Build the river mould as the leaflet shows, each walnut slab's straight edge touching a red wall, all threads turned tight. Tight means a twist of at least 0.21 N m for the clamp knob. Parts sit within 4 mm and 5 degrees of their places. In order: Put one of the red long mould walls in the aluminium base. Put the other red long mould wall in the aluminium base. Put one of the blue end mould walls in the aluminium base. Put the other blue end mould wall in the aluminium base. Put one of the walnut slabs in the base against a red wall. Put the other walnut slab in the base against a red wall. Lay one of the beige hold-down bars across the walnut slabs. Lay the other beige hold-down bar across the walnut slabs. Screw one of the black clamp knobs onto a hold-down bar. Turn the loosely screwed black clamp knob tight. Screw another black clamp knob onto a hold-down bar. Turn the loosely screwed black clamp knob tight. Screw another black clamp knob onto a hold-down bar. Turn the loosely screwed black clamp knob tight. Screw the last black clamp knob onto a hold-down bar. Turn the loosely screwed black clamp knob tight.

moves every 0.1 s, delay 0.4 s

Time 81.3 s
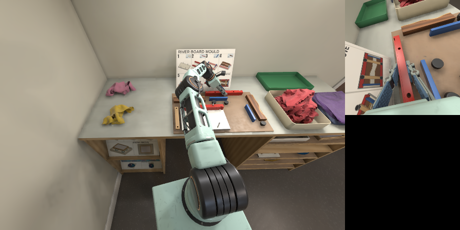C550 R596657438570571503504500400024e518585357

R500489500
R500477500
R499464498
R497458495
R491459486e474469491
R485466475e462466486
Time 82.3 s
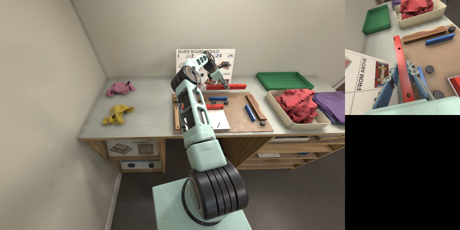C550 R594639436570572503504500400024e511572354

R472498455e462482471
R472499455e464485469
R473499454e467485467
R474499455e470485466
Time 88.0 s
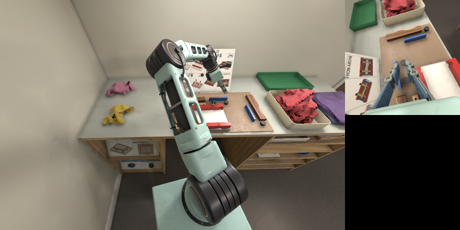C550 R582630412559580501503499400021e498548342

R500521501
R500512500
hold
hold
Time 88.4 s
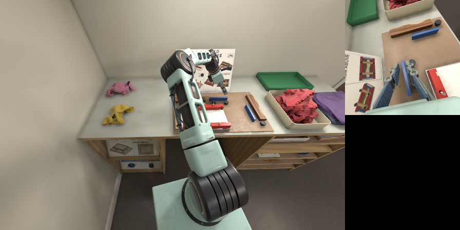C550 R588640422557582501504499400021e506558349

hold
R499507500500501501500
R498514500
R499515500
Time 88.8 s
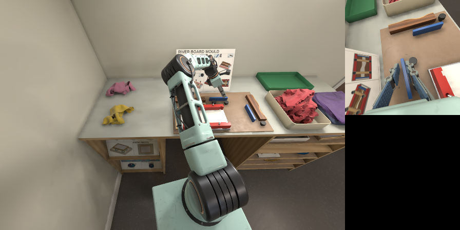C550 R588648423557582502504499400021e506561350

R499511500
R500509500
R500508500
hold
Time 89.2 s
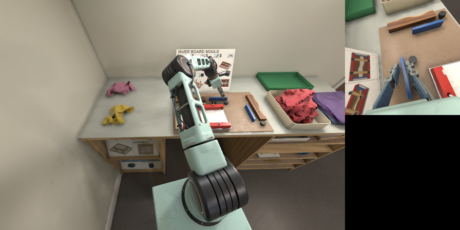C550 R588650423557582501503500400021e506562351

hold
R500500500501500500478
hold
hold
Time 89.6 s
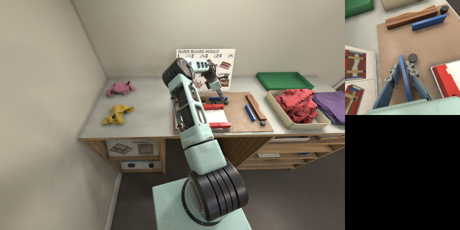C550 R588655423557582501503499400021e507565352

hold
hold
hold
R500488500
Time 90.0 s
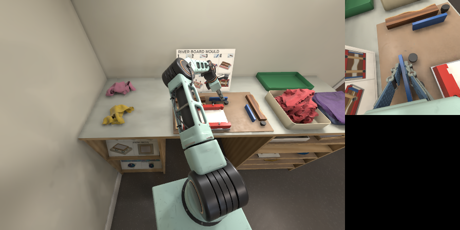C550 R588655423557582502503500400013e506565351

R498476499500498500500
R491466495500494501500e488472487
R483462490499489500500
R472469484499482499500
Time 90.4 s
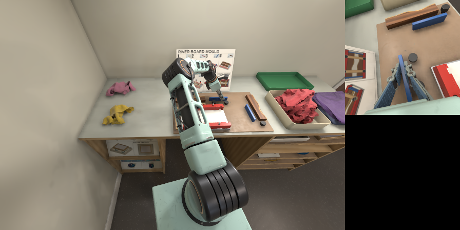C550 R588655423557582502503500400011e506565351

R463480478500476499500
R458489475500473500500
R456493474499471500500
R456494473499471500500
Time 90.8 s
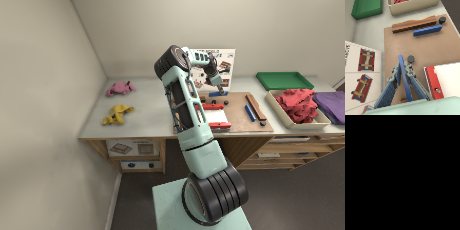C550 R582640420556582510517500401011e501552346

R456494473499471501500
R456494474499471501500
R457494474499471500500
R456494474500471500500
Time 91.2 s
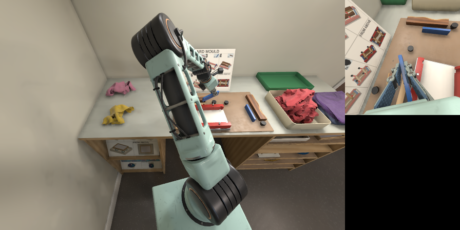C550 R566635410549582530552501414011e494529327

R456494474500471501500
R455494473499471501500
R457496474499472501500
R464506479499476501500
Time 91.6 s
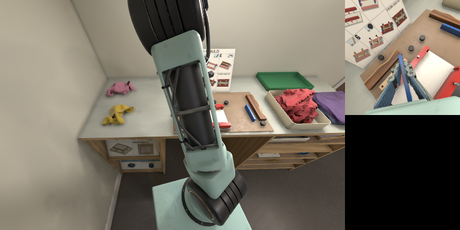C550 R547632398531582548584500446011e500512308

R473517484499482501500
R484522491499490501500
R494521496500496501500
R499513499
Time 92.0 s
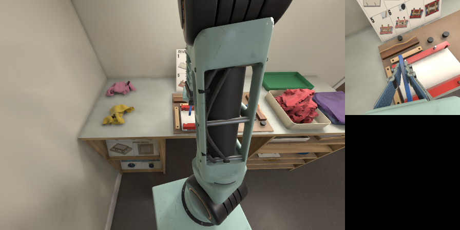C550 R525630385505581558600500491011e514502295

hold
R501500500
hold
hold
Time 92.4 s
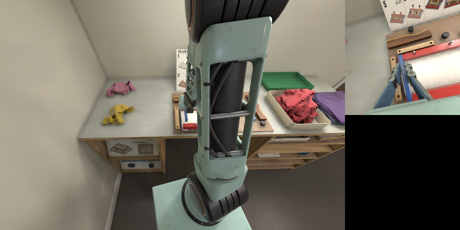C550 R519639381496582557600501505011e517504299

hold
R501506500499500499500
R501511500499500498500
R500511501
R500508500
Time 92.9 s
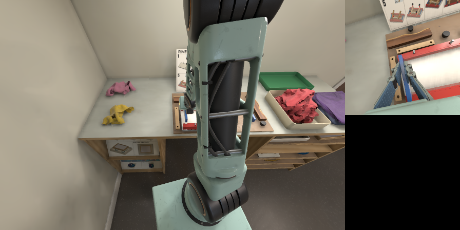C550 R519639381496582557600501505011e516504300

R500506499
R500505499
R500503500
hold
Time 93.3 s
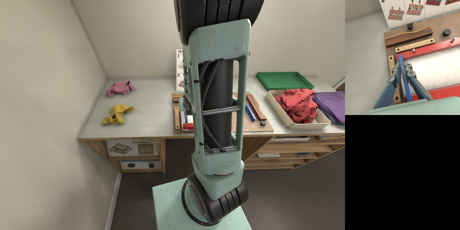C550 R520643381498582557600500505011e514506304

hold
R500506500
R500513500
R500515500
